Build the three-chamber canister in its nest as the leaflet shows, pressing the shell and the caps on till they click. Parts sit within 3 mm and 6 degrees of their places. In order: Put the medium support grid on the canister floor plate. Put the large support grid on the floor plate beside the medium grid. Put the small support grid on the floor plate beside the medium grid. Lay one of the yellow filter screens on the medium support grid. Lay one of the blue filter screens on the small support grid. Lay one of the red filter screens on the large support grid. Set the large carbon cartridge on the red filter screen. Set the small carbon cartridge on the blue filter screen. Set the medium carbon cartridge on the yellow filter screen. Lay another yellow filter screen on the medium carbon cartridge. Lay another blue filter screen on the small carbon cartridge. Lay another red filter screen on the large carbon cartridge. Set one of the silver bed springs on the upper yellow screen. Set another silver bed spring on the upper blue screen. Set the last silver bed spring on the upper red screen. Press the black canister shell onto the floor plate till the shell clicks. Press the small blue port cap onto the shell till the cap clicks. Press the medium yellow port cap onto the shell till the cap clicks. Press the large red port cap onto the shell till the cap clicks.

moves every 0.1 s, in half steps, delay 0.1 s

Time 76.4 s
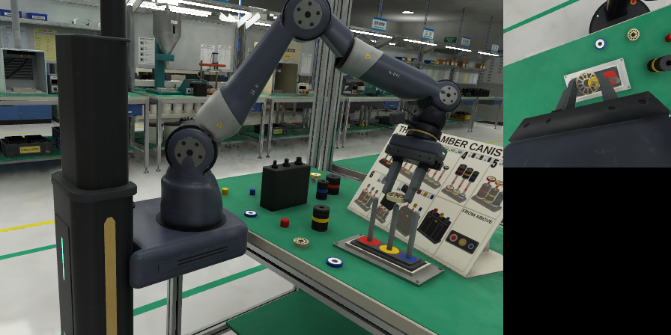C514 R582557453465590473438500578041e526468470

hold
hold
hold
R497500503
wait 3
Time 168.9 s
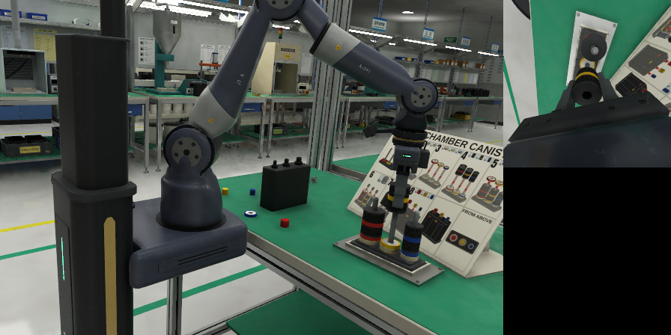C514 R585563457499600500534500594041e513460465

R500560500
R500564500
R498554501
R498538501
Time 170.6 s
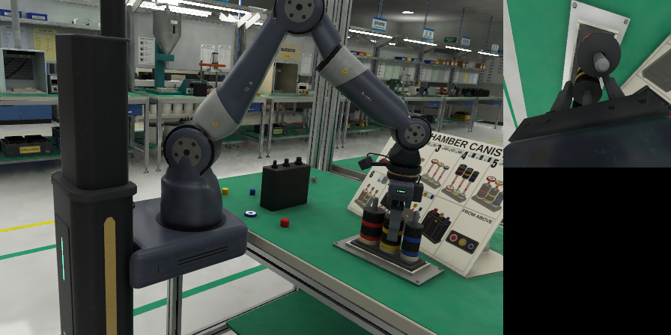C514 R585580457499600500534500594055e522466464

R498428501
R499410502
R494402508
R481414533500502500500
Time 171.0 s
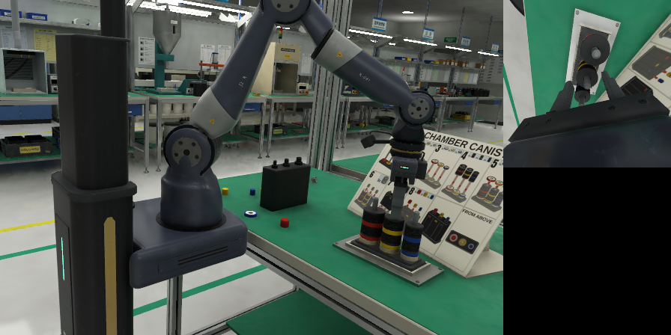C514 R584565457499600500534500594055e515461465

R464436561500504500504
R451462580
R447482587500502500500
R448494589500504500500
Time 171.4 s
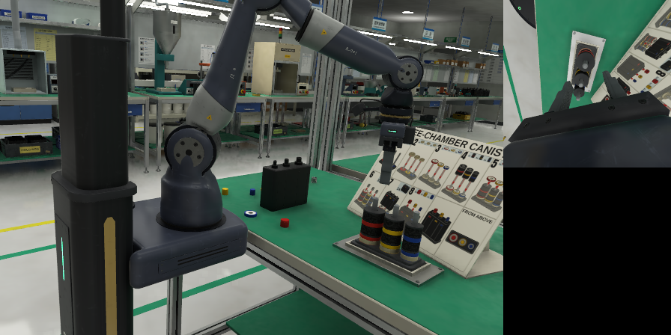C514 R578551468500600500536500593059e502455470

R446496592500504500500
R444496592501504502500
R444494592501504502500
R446494592502504499500
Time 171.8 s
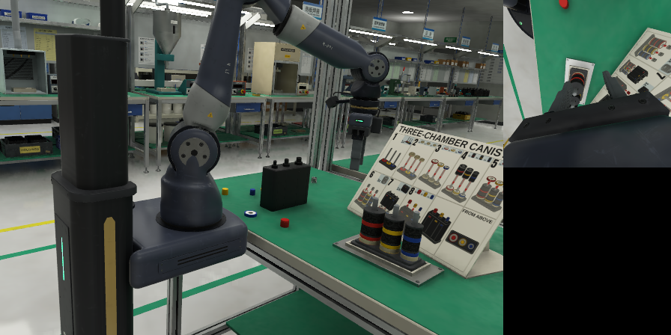C514 R566550488500600499538501592059e493453475

R446496592502504499500
R446498592501504502500
R447498593501504502500
R446500592
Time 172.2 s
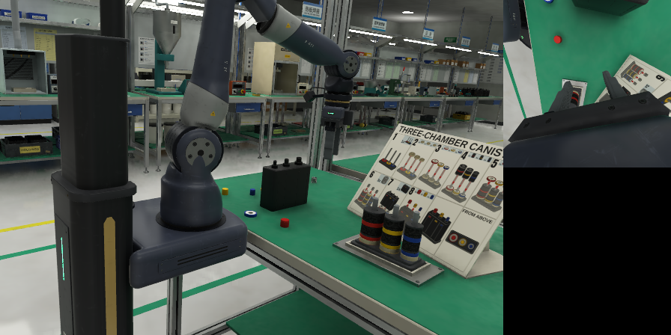C514 R553549510500600499541501591059e486451478

R446502590502504499500
R446504592502504499500
R446504592502504501500
R446510590502504501500
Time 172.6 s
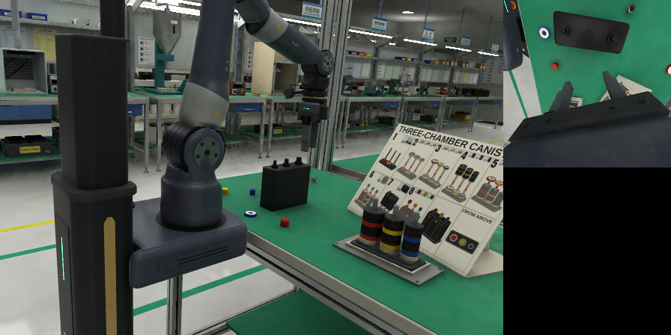C514 R542549527500600499544501590059e484451481

R445516588501504502500
R447524587501504502500
R450536584502504501500
R457552578
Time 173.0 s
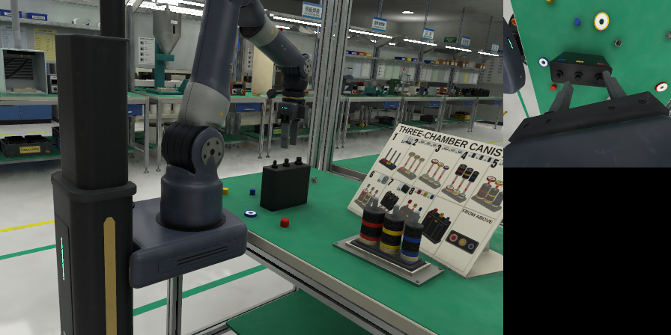C514 R530553546500600498546502589059e486453489

R463566570502502499500
R472580561
R480586552
R486584542500498500500
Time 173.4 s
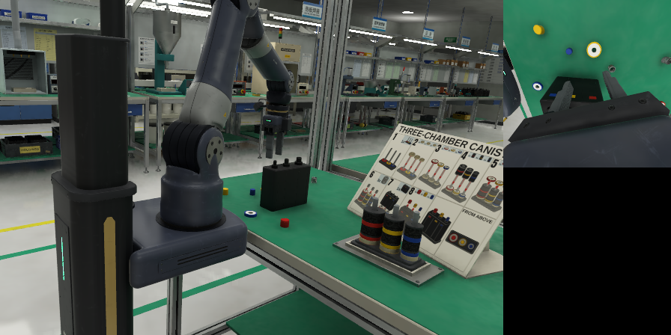C514 R522569563500600499548501588059e491460507

R491574532
R498556520502498499500
R499536511
R499514504
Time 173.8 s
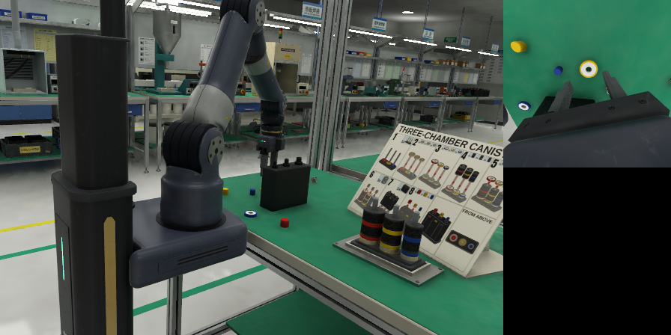C514 R520582569500600499547501588059e494465515

R500504500
hold
hold
hold
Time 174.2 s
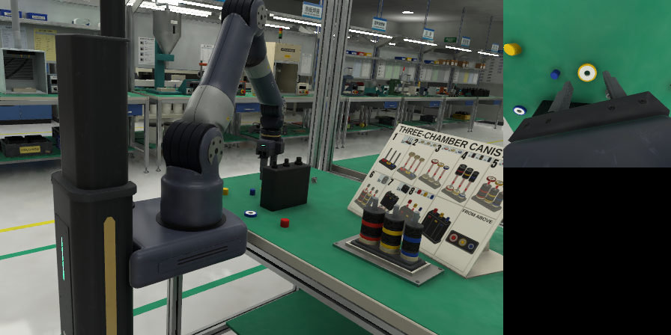C514 R520584570500600499546501589059e494466517

hold
R501498498
R503496495
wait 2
R499500498
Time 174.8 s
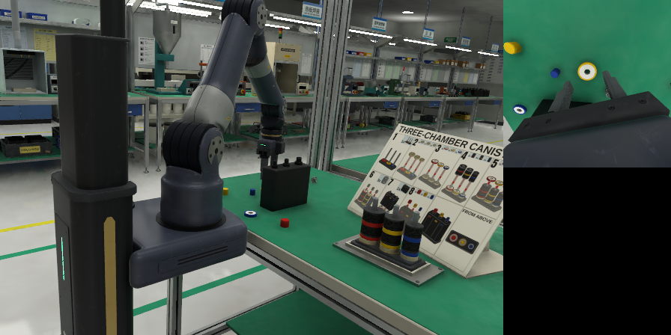C514 R520584569500600499546500589059e494466516

hold
R499508498
R499520498
R499534498
R499544498
R499542498
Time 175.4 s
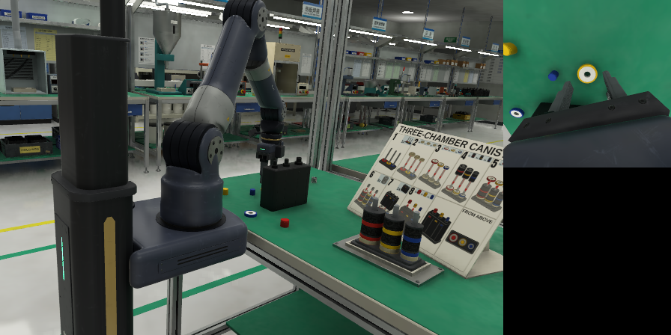C514 R520588569500600499546501589059e495467519

R499528498
R499514498
hold
hold
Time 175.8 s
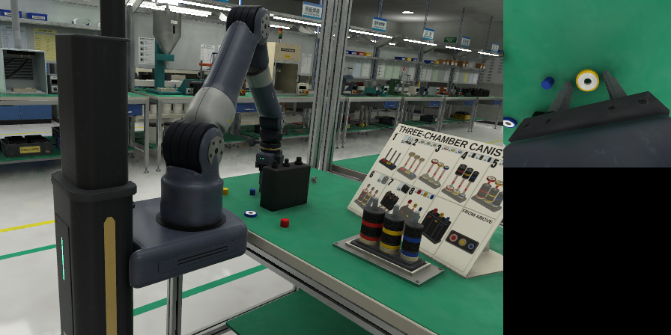C514 R520595569500600499546501589059e497471523

R501500498500500500479
hold
hold
R500498500
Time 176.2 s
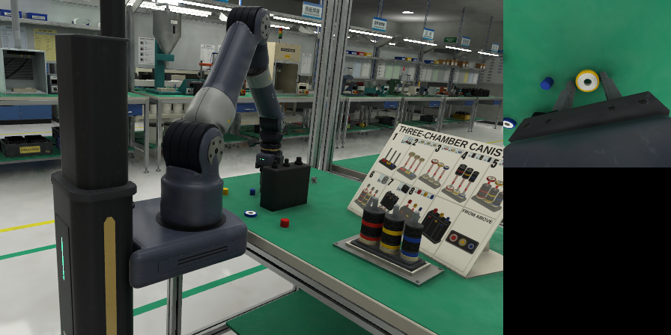C514 R520596569500600499546501589045e497471523

hold
R499498498
R499496498501500502495
R499484498
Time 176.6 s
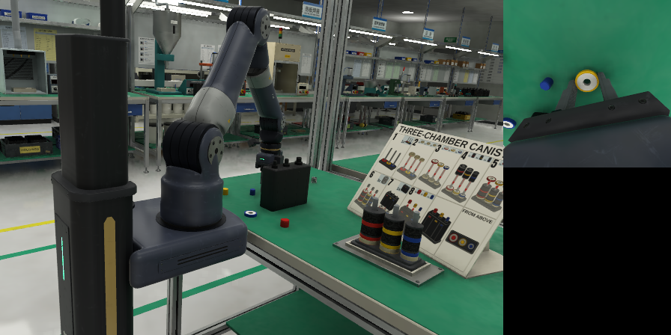C514 R520595569500600499546501589042e497471523

R501470498
R500448494
R501428489
R504412478
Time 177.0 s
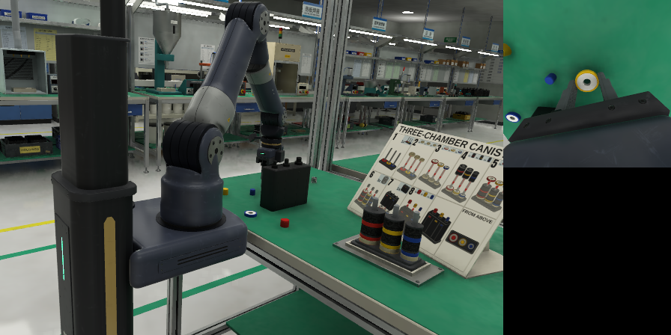C514 R520589569500600499546501589042e496468519

R509404468
R513404459499500498500
R516408449
R521416439
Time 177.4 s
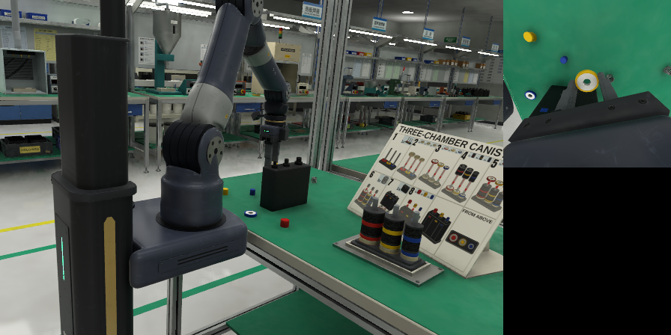C514 R522569563500600500546500589042e490459505

R527422431
R534434425
R540444419
R545460415
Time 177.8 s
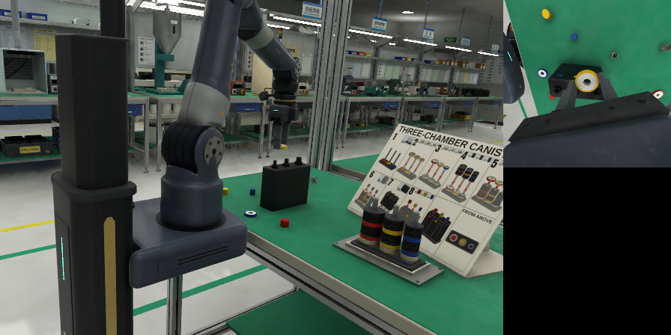C514 R527553549500600500546500589042e485453490

R548478410
R552492409
R554502410
R556510410
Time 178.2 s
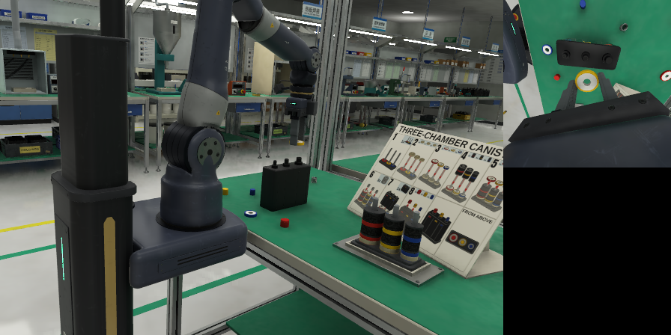C514 R538547530500600500546500589042e482451480

R556514410
R558514407
R556514410
R556514410
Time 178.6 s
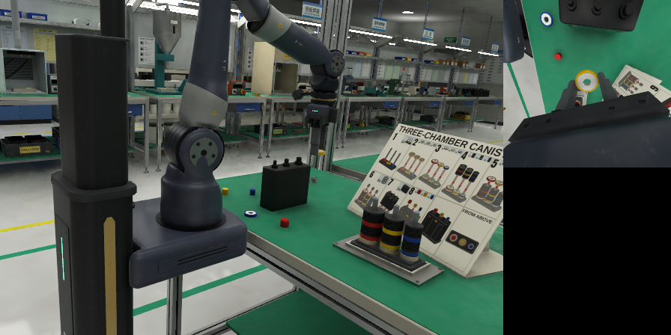C514 R550549511500600500546500589042e484451477

R556512410
R558510409
R557510412
R557514412
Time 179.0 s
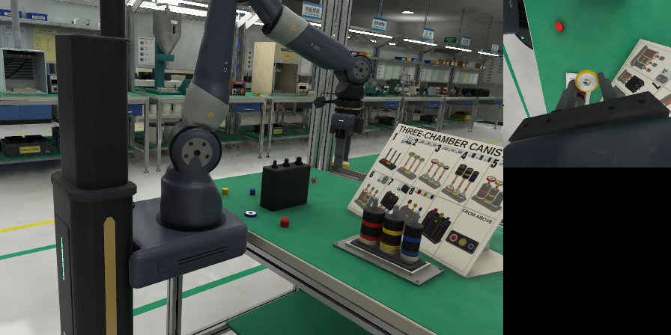C514 R562552492500600500546500589042e491452475

R559514411
R559516411
R555518414
R551518420
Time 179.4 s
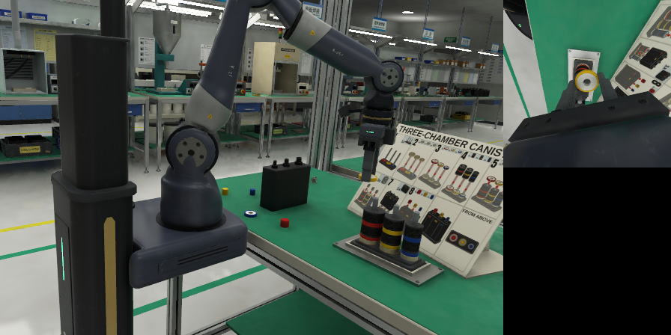C514 R575555471500600500546500589042e504456470

R544516430
R531512451
R520508469
R508504485500500500500
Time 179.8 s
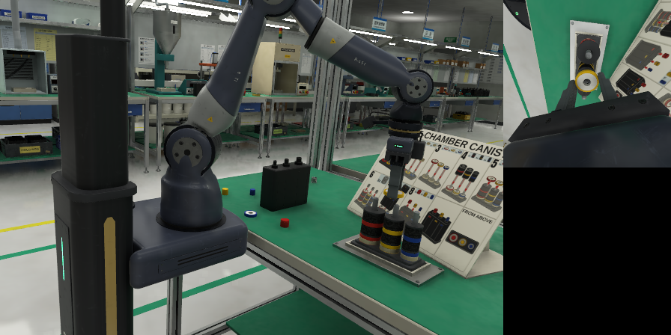C514 R583558459500600500546500589042e510459466

hold
hold
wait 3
R499500502
hold
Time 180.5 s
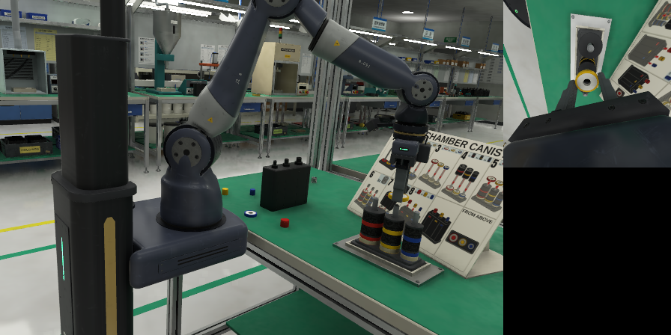C514 R585559457500600500546500589042e512460466

hold
hold
R498506501
R498512501
R500518500
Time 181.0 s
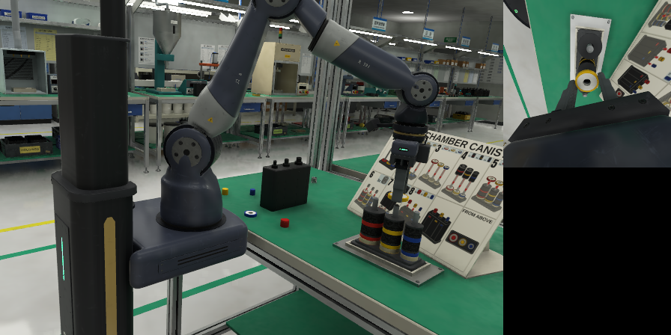C514 R584559457500600500546500589042e512460466

R500522500
R498532501
R498536501
R500530500
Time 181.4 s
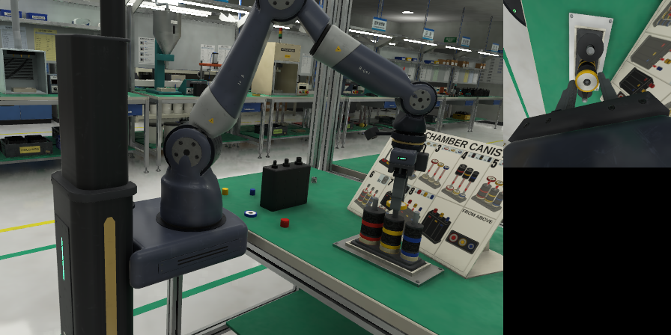C514 R584565457499600500546500589042e514461465

R500520500
R498510501
hold
hold
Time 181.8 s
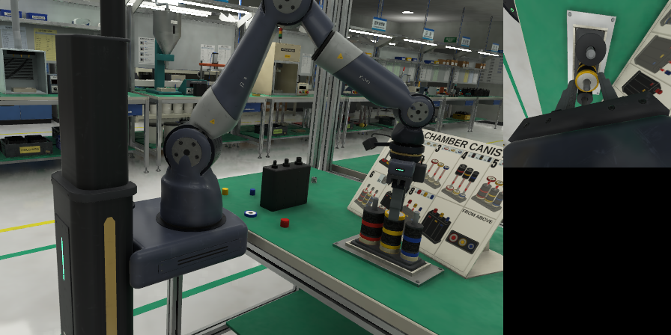C514 R584570457499600500546500589042e517462465

hold
R500498500500500500513
hold
hold
hold
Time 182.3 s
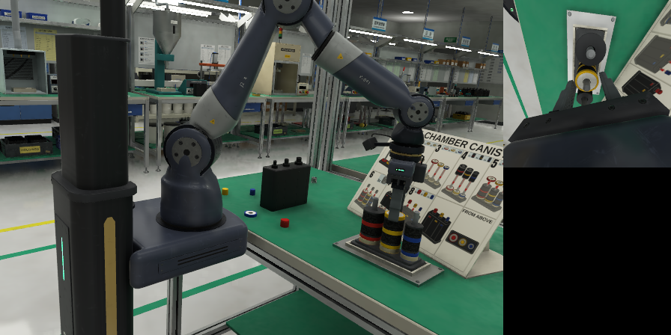C514 R585569457500600500546500589052e517462465

R498492501
R498480501
R498460501
R496440501500498500500
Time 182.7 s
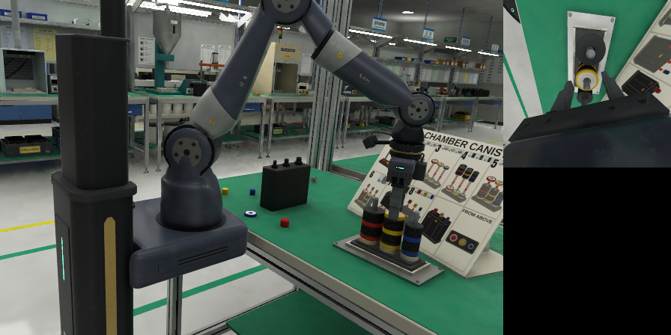C514 R584568457500600500546500589055e516462465

R479442515500490500500
R451464538500478500500
R428492553500470500497
R421512555500468500500
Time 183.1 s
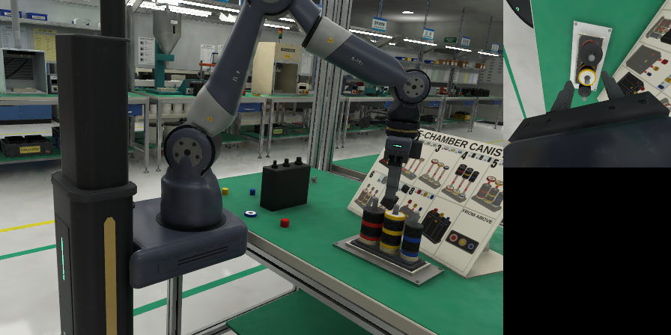C514 R579557461500600500539500592055e507457468

R417522557501466502500
R419526556501466502500
R419528556500466500500
R419530556500466500500
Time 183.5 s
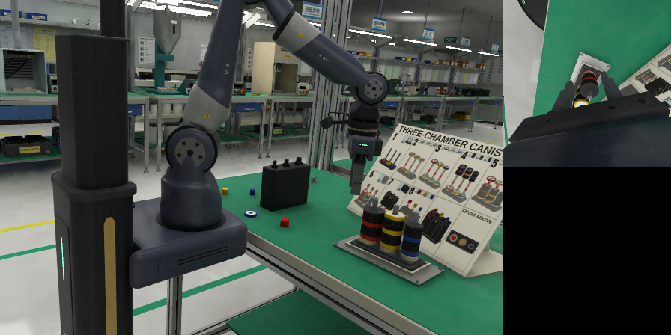C514 R562561473499600500515501599052e495453471

R421530555501466502500
R421532555501464502500
R421532555500466500500
R423532555502466499500
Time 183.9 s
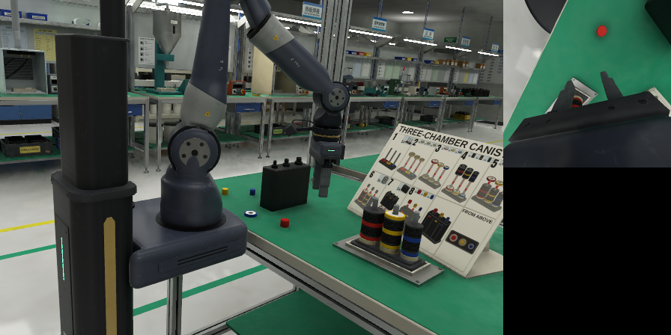C514 R545568485500600499488501599052e486451474

R421532555502466501500
R421532555501466502500
R421532555501466502500
R423532555502466501500
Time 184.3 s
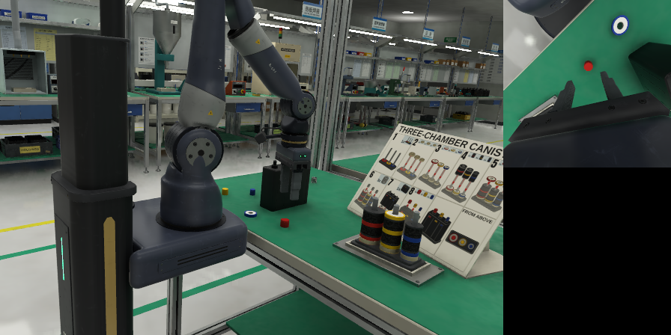C514 R527575497500600499463501593052e481451475

R426530552502468501500
R435528547500472500500
R447522539500476500500
R464516528502484501500
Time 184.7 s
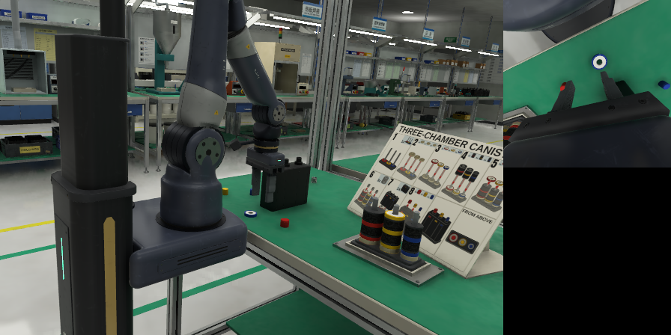C514 R512582507500600499442501582052e480451479

R480508517502492501500
R492502507501496502500
hold
R502500499
